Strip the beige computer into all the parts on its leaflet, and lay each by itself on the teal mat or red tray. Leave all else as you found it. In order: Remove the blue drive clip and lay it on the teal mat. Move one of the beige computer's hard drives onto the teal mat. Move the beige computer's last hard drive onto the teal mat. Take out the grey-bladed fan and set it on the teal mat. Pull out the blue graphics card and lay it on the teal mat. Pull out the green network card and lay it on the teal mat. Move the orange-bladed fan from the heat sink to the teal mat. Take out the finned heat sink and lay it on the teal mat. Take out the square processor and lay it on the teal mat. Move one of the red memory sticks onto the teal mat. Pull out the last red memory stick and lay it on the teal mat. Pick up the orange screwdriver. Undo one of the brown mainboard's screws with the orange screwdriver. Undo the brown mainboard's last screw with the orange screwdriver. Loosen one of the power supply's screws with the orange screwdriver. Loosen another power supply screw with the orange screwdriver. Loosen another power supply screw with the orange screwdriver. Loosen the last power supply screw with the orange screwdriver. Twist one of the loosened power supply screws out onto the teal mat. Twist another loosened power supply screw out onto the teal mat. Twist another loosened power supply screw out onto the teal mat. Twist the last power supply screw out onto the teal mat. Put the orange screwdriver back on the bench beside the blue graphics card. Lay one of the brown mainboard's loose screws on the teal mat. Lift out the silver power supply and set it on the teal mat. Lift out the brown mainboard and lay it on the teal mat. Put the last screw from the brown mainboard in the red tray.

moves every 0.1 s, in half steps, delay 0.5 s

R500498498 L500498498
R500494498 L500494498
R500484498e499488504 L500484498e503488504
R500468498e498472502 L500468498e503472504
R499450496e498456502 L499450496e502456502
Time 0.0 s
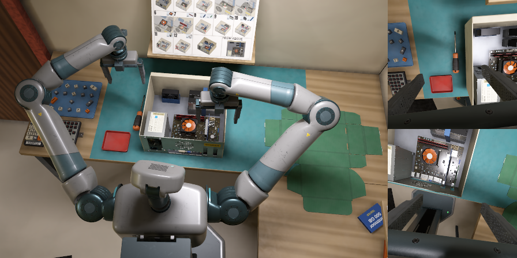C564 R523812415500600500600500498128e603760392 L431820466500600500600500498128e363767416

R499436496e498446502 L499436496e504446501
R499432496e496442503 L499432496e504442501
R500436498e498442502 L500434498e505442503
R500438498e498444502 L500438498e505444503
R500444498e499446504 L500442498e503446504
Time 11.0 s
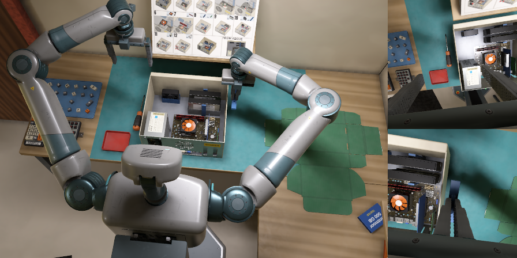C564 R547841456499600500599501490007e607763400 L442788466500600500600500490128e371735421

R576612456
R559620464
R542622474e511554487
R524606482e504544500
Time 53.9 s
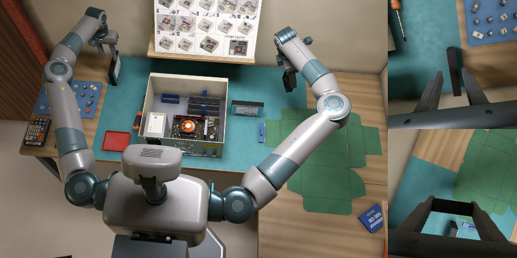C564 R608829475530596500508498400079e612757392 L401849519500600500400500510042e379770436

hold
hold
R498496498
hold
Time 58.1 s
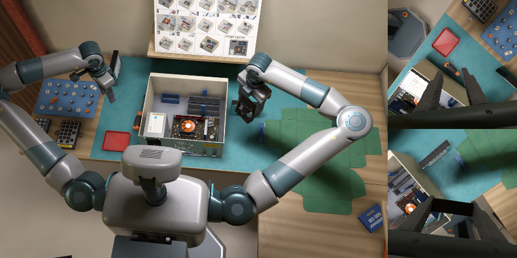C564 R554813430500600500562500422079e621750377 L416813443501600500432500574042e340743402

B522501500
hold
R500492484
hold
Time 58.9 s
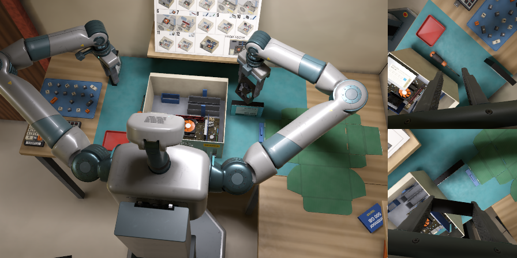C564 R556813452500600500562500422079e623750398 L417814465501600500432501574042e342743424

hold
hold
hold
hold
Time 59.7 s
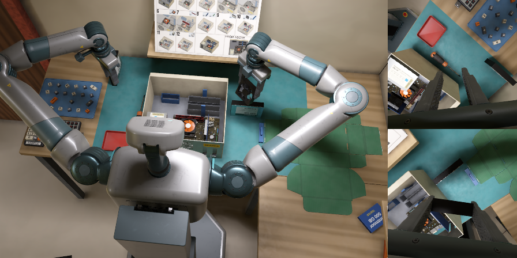C564 R556813451500600500562500422079e623750398 L417813464501600500432500574042e342743424

R596574557501522490500
R607580562501528488500e509538505
R611582563503532486500e505534508
R613580563502532484500
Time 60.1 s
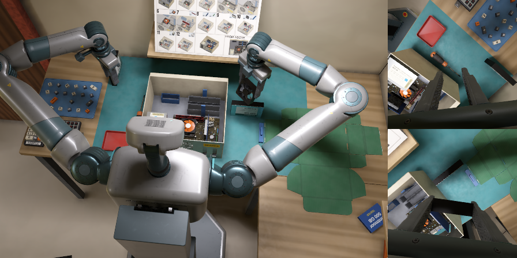C564 R557815452500600500562500421079e623750398 L417814465501600500432500574042e342743424

R613580563502532482500
R613580565504534481500
R613582567504534483500
R611582567506534483500
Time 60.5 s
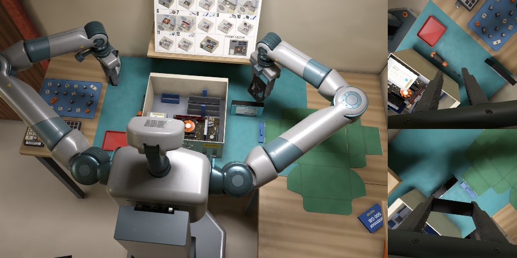C564 R572826461504600499553497415079e625757397 L417813465501600500432500574042e342743424

R611582569506532483500e480534542
R609580570506532483500
R607580570508532481500
R606582572508532481500
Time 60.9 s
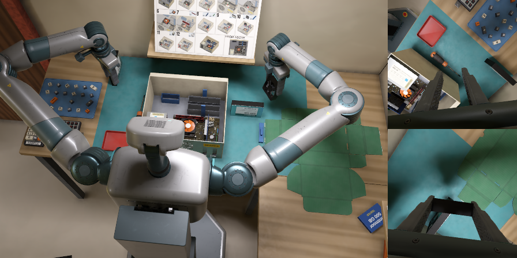C564 R590839472512599498536494407079e625762400 L417813465501600500432500574042e342743424

R606582572510532481500
R604582572510532483500
R597582569510530483500
R580572556509524485500
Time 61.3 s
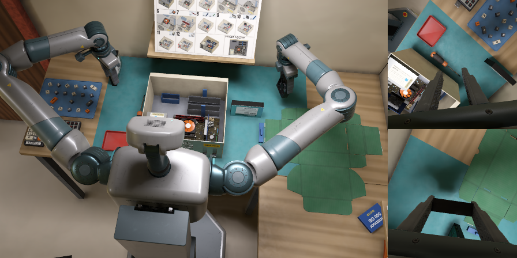C564 R607852483520598497519493402079e623768405 L417813465500600500432500574042e342743424

R558560540507518487500
R532544523
R515534511
R502520504504502498500
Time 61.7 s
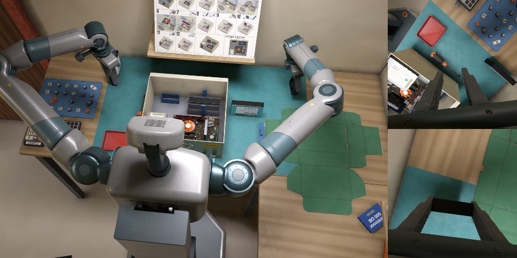C564 R624866494528596496500496400079e617775414 L417813465500600500432500574042e342743424

hold
hold
hold
R498500498500500500517
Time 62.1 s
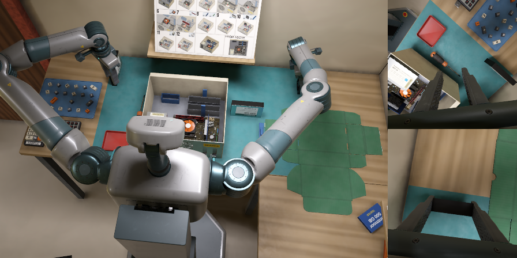C564 R634876501533594496491499400079e611784422 L417814465500600500432500574042e342743424

hold
R500500498
hold
hold
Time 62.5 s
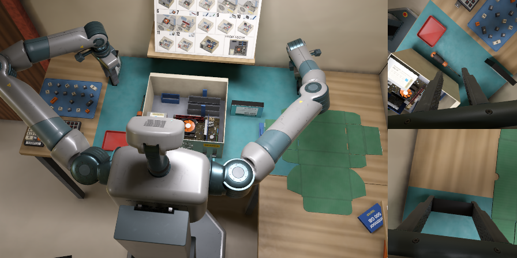C564 R634877501534594497490500401079e610786422 L417813464501600500432500574042e342743424

hold
hold
R498476498
R500452498
R500430498
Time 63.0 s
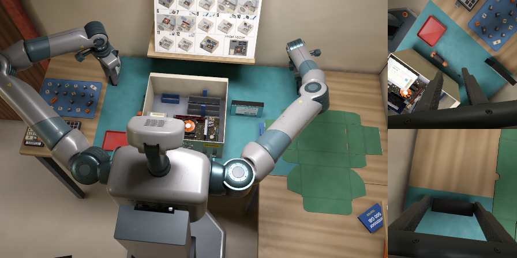C564 R634878501534594497490500400096e610786423 L417813465501600500432500574042e342743424

R500420496
R498408496
R498396498e500448496
R500398498e496448500
R500410496
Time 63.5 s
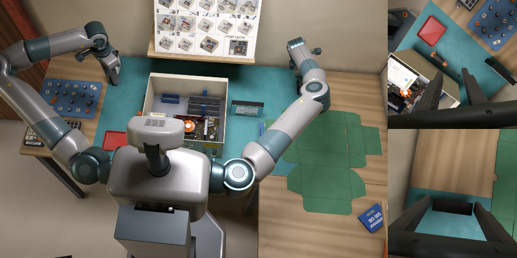C564 R634874501534594497490500400096e610784422 L417813465501600500432500574042e342743424

R500438496
hold
hold
hold
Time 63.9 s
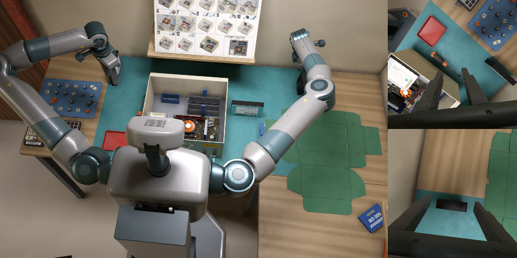C564 R634860501534594497490500400096e612777420 L417813465501600500432500574042e342743424

hold
hold
B499500500
B490500500
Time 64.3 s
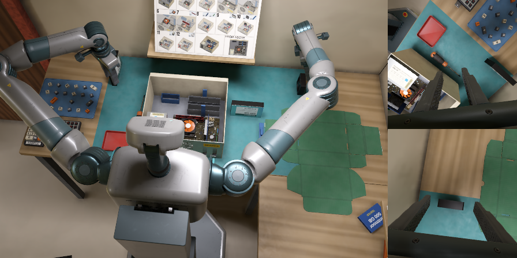C564 R634851501534594497490500400096e612771419 L417813465501600500432500574042e342743424

B475500501
B461499501
R498486484 B455499501
B459499501
B471499500
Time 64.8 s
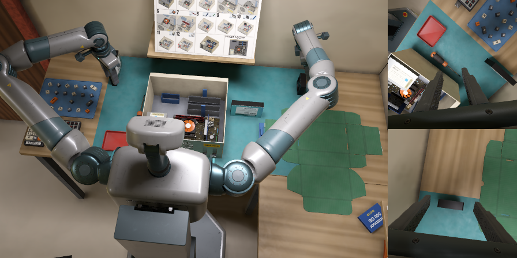C564 R634851501534594497490500401096e612771419 L417814464501600500432500574042e342743423

hold
hold
hold
hold
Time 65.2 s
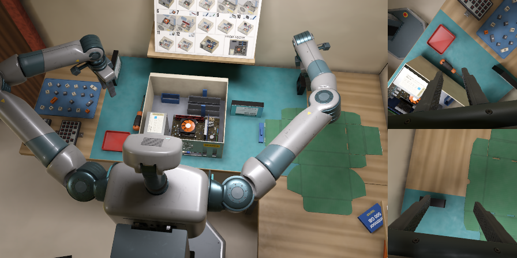C564 R632849484534594497490500400096e612770404 L415813446501600501432500573042e340743408

hold
hold
hold
hold
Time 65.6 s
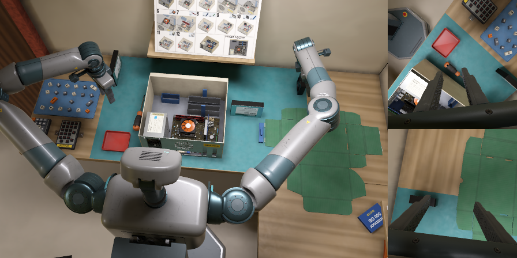C564 R632851481534594497490500400096e610771398 L415814444500600500432500574042e340743402

hold
hold
hold
hold
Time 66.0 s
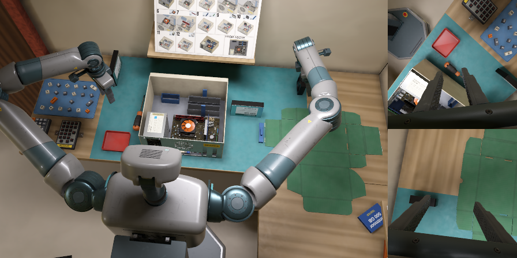C564 R632850479534594497490500400096e611771398 L415813442501600501432500573042e340743402

hold
L504500498500504500490
L528508497500520500500
L556516495500538500500
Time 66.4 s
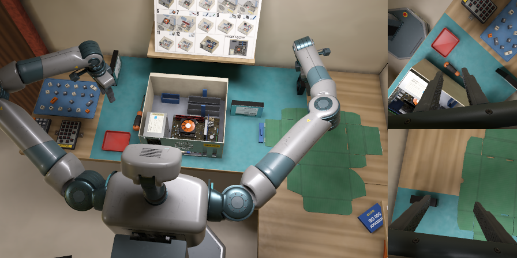C564 R632851481534594497490500400096e610771398 L415814444500600500432500573042e340743402

L585522490500558500500
L603528486500572500500e577496569
L615530485500580500500e588498574
L619532484500584500500e596502575
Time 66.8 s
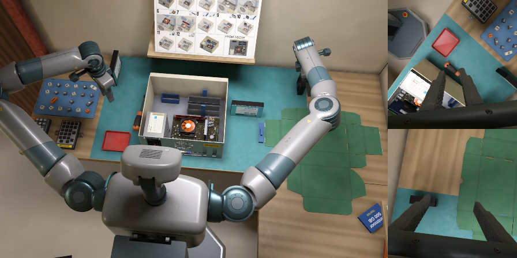C564 R632850480534594497490500400096e610771398 L416813443501600500433500574032e340743402

L619534484500584498500e602510575
L619534486502584498500e603514570
L619534486502584498500e605518568
L619534486500584498500e609522564
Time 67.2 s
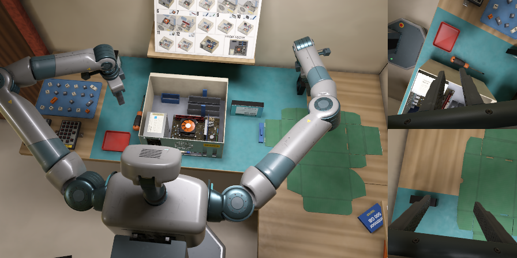C564 R632850480534594497490500400096e610771398 L428817442500600500459500591032e348742409

L619532484500584498500e612526559
L619534484500584498500e614530555
L619534484500584498500e617534551
L619534484500584498500e619534545
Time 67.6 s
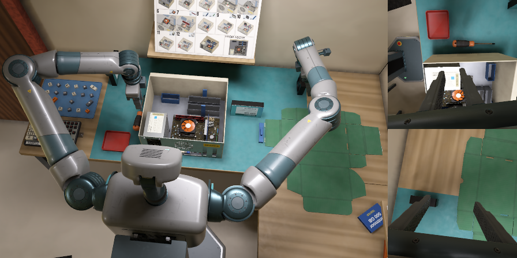C564 R632850480534594497490500400096e610771398 L447823440500600500504500600032e363742421

L619532486502584498500
L619532486502584498500
L619532486502584498500
L617534485502584498500
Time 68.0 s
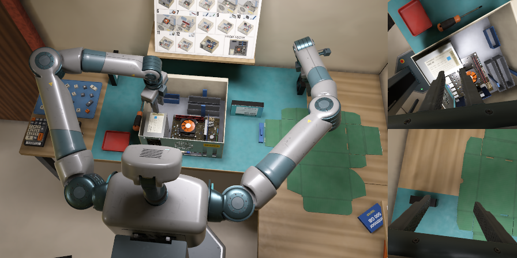C564 R632850480534594497490500400096e610771398 L467828438500600500548500588032e381745430

L617534485500584500500
L615532485502582500500
L607530488502576500500
L591526487502564498500e592534499
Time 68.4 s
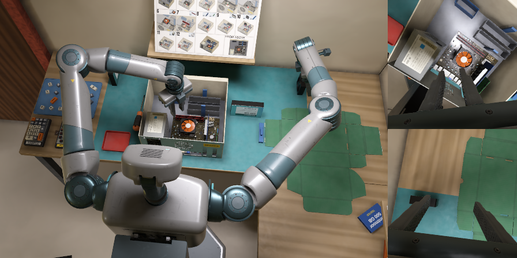C564 R632850480534594497490500400096e610771398 L486834436500600500582500557032e399750437

L562516492500544498500e562524498
Le532514499
hold
hold
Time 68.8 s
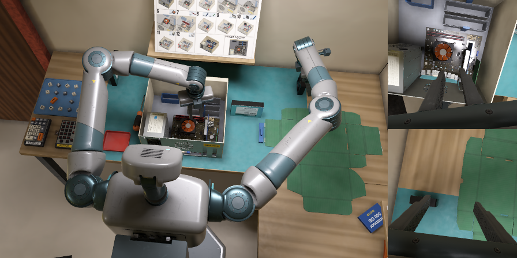C564 R632850480534594497490500400096e610771398 L505839435499600500599501515032e419757440

hold
hold
hold
hold
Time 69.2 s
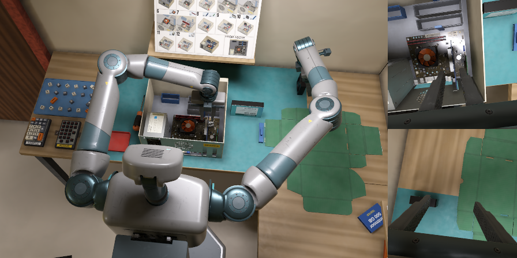C564 R632850480534594497490500400096e610771398 L515842434500600500600500491032e430761439

L496498498
L494498499
hold
hold
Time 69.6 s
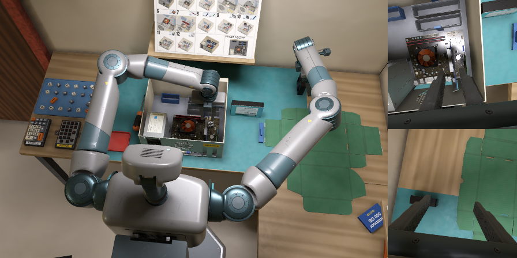C564 R632850480534594497490500400096e610771398 L515842434500600500600500490032e430761440

hold
hold
L496530498
L496562496
L494590497
